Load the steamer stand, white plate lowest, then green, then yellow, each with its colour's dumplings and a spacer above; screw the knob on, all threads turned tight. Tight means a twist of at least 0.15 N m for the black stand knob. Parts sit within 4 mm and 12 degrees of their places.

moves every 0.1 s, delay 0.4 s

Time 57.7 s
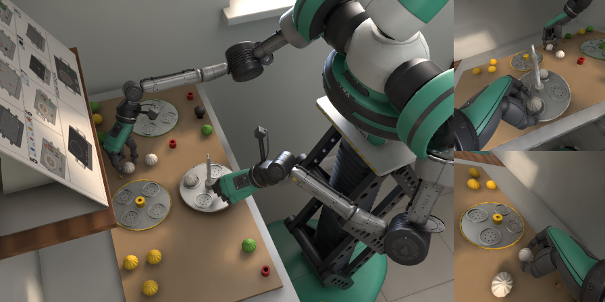C550 R427777468516598486437499423017t515524624i515569625m506544568r490541561l478540555e511730523 L501774441488591540595500530028t515483624i515424625m507456574r490460566l479461559e602745385

R549492473500480499500 L522502448500513500500t500496500i500504500e527463456
R550494473500480499500 L522504448500513500500
R550497473500480499500 L522505449501512499500t501496499i501504499m500500498r500500498l500500498
R550500473500480499500 L522505449501512499500t501500500i500501500m499500501r499500500l500500501
R550503473500480499500 L522506449500513500500t500497500i500504500m499500500r500500499l500500499
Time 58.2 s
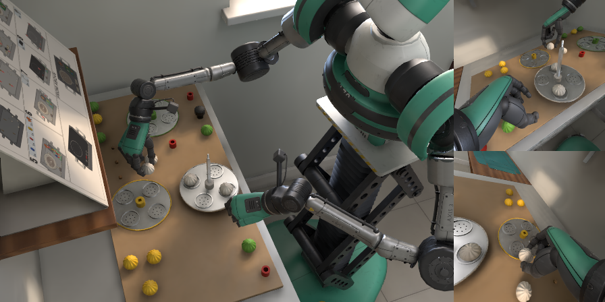C550 R447771457518598492460499408017t515524624i515569625m506544568r490541561l478540555e516734526 L511772418496591541599500511021t515479624i515429625m507456574r490460566l479461559e614730363

R548504474500481500500 L521505450500512500500t499500501i499499501m500500501r500500501l500500501
R540504478500485500500 L517504459501510500500m500500501
R529503484500489499500 L513502471501508500500t500501500i500498500
R516502492500494499500t501504499i500496499 L507501485
hold
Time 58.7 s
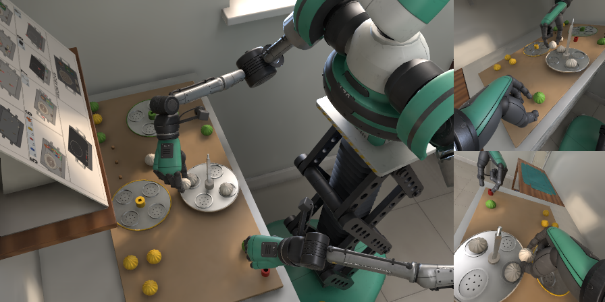C550 R473772443520598499495500400017t515524624i515569625m506544568r490541561l478540555e521738524 L523775391505591541599499489016t515475624i515432625m506456573r490460565l479461559e624711350

L500500501
hold
hold
hold
hold
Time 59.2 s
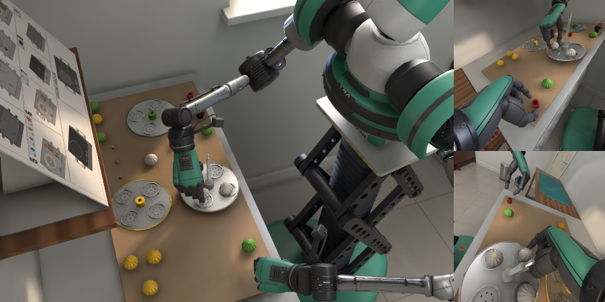C550 R481773438521598501505500400017t515524624i515568625m506544568r490541561l478540555e522739522 L526775382508591542598500482018t515476624i515430625m506456574r490460566l479461559e626709349

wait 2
R500511500
R500520499t500503500i500497500
R500516499t500501500i500499500
Rt500499500i500501500
Rt500499500
R500500501t500498500i500502500
